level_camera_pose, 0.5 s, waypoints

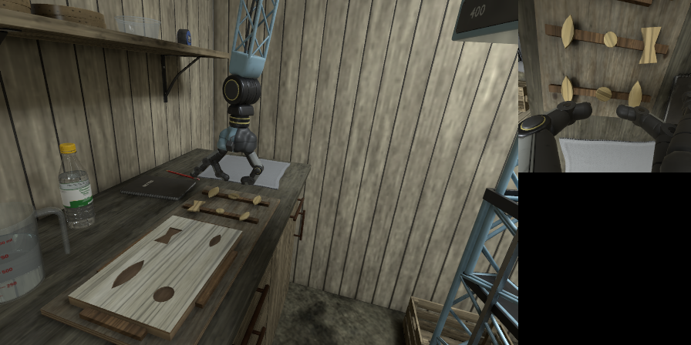R -60 326 798, -5 100 1, -97 -5 22, 37, tips 0 -32 158, 30 124 157, 0 29 160, -30 124 157. Camera 402, 2 34 94, 100 -5 0
R485582450495600501403495522037t500500500i500500500m500500500r500500500

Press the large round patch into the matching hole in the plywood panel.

R485582450495600501404495526037m500501500
